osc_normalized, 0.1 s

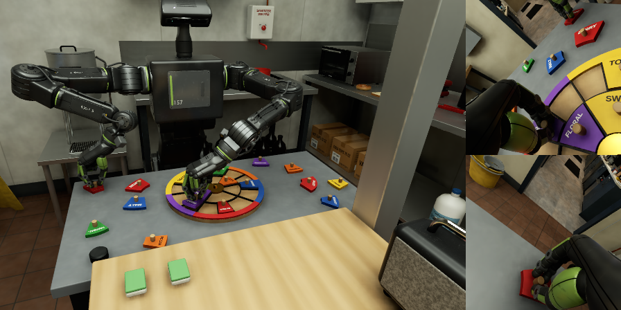R 320 -364 27, -1 -5 -100, 1 -100 5, 7, tips 15 34 125, 24 56 126, 6 56 125, -10 40 66, -22 40 59. L 513 -80 43, 9 -16 -98, 7 99 -15, 3, tips 15 -38 124, 24 -55 126, 6 -57 125, -10 -43 56, -22 -42 51. Base. Camera 1225 -245 522, -84 32 -43, 34 94 3

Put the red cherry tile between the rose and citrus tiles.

[0.000, 0.000, 0.000, 0.000, 0.000, 0.000, 1.00, -0.001, 0.027, -0.006, 0.001, -0.013, -0.005, 0.001, -0.009, -0.005, 0.000, 0.001, -0.006, 0.000, 0.000, 0.000, 0.010, -0.007, -0.013, 0.039, 0.032, -0.001, 1.00, 0.000, 0.000, 0.000, 0.000, 0.000, 0.000, 0.000, 0.000, 0.000, 0.000, 0.000, 0.000, 0.000, 0.000, 0.000, 0.000, 0.000, 0.000]
